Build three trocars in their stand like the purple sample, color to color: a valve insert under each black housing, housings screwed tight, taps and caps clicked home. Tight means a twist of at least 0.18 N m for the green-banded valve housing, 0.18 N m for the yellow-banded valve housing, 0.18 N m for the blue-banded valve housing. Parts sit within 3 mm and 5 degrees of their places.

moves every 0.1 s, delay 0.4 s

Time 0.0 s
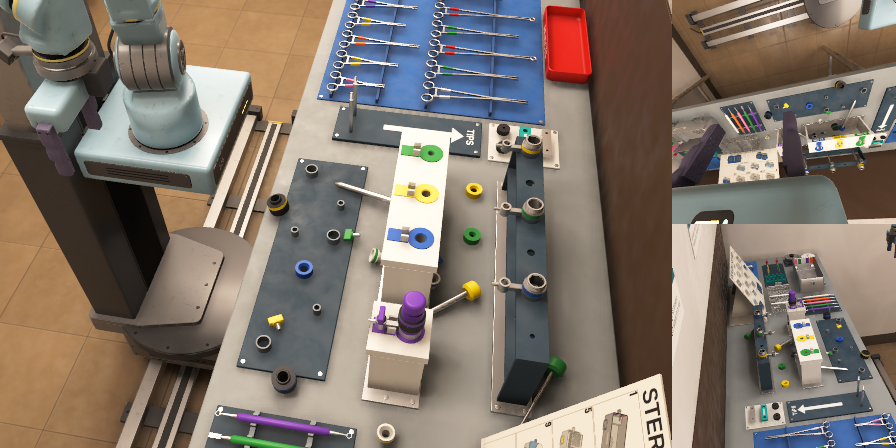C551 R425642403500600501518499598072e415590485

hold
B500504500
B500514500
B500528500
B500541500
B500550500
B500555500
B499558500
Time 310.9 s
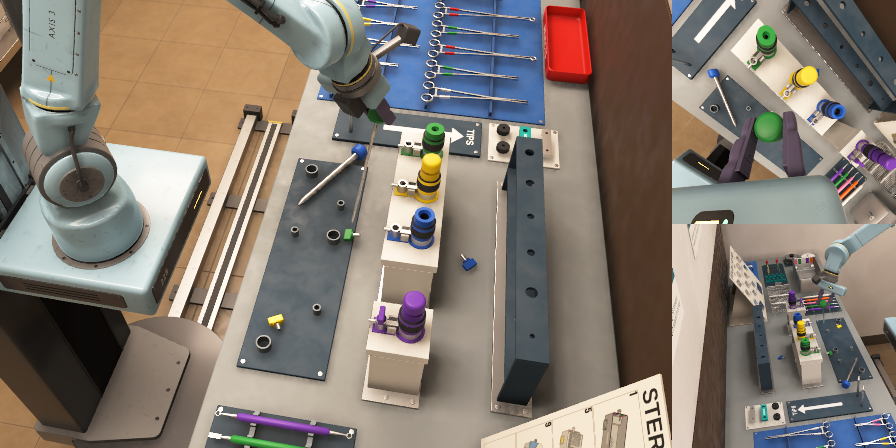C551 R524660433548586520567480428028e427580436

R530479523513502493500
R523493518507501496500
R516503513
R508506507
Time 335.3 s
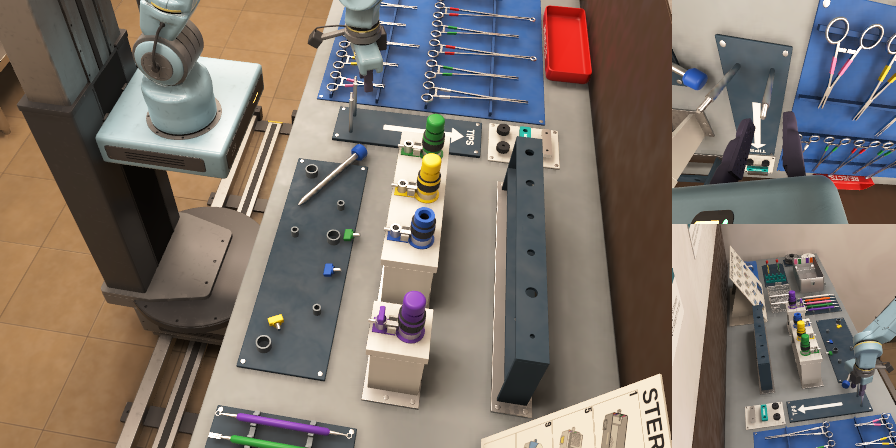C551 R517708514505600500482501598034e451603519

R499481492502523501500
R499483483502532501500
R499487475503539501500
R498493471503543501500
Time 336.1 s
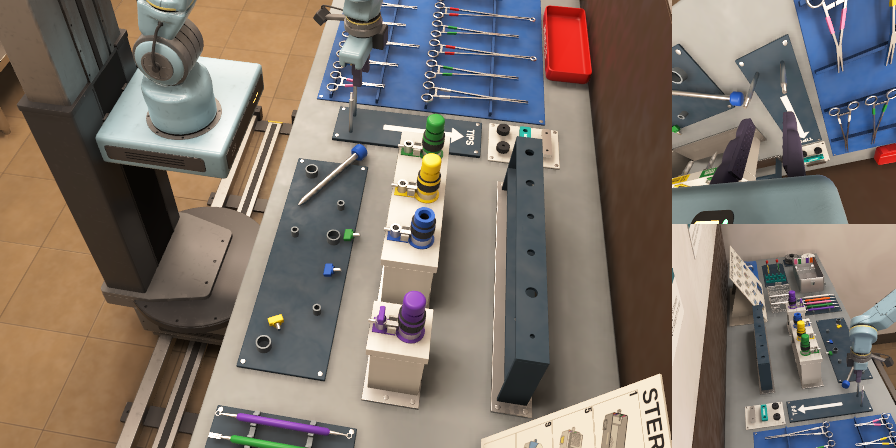C551 R516698505504600502542497591034e447602520

R501514475504545501509
R502516476503544501500
R502519476503544501500
R502523477504543501500
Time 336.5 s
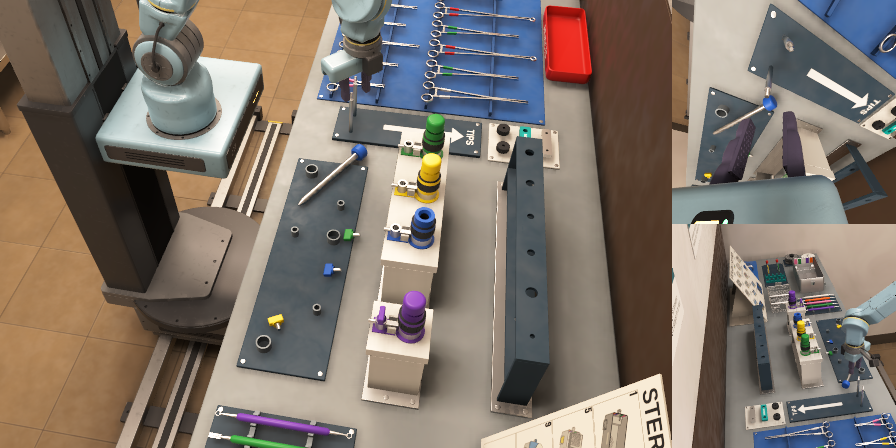C551 R516701492504600504590495543034e450603517

R502526479504541501500
R502524485503532501500
R502519492502522501500
R501512497501513500500
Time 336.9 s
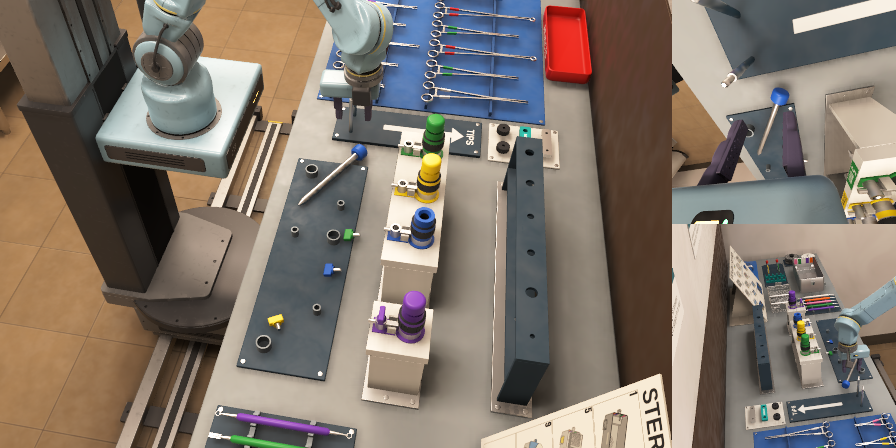C551 R516709481505600506597496477043e457606514

R500507499501506500500
hold
hold
R500500501500500500500
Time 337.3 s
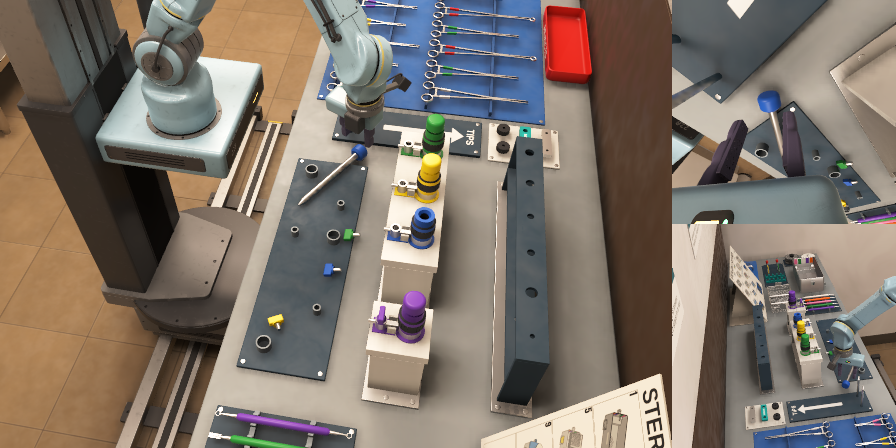C551 R517718476507600507578499438043e467611511

hold
hold
hold
R501506500
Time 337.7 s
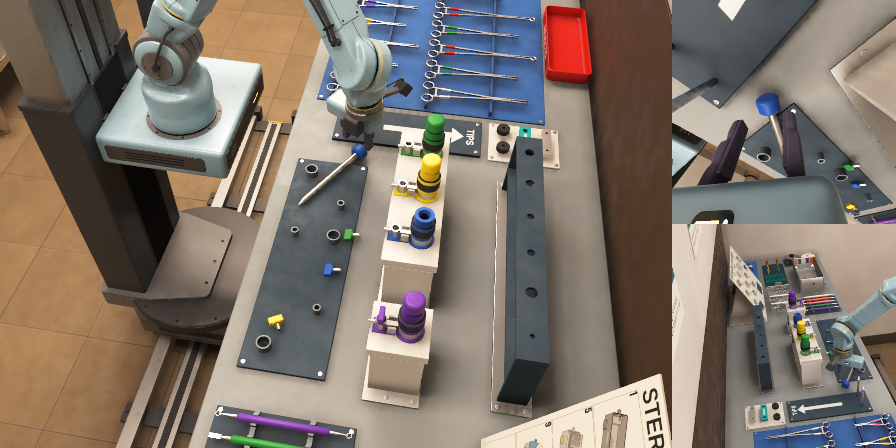C551 R517719476507599508576500435043e468612511

R501511501
R501514501
R500514501500501500500
R500514501
R500511501
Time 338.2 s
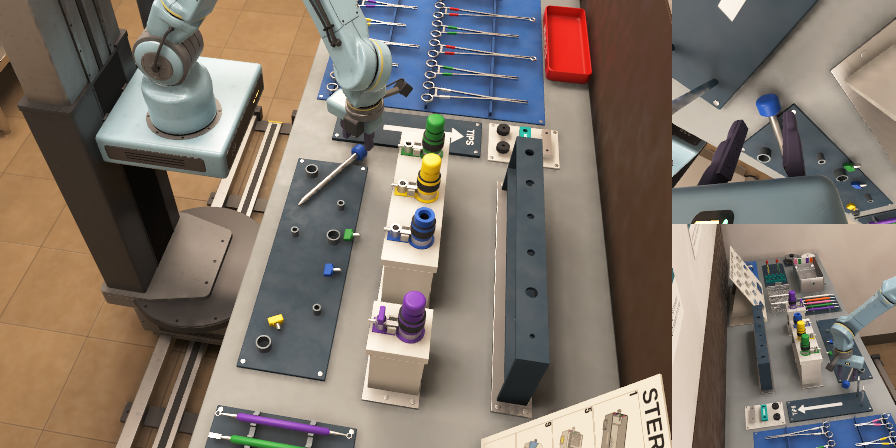C551 R517720476507599508576500435043e468612511

R500506501
hold
hold
R500500500
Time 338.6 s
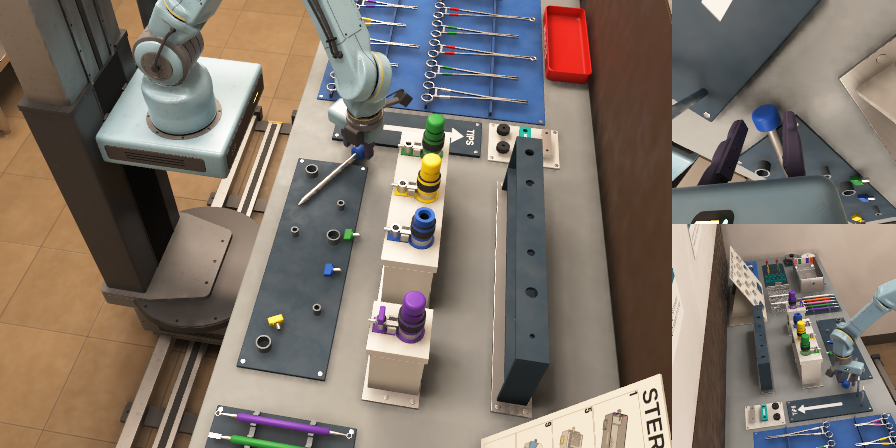C551 R518727476507599508576500434043e472615509

hold
R499501501
R498502502500500500460
R498501502501500500460
R499500501501500500460
R500500500500500500463
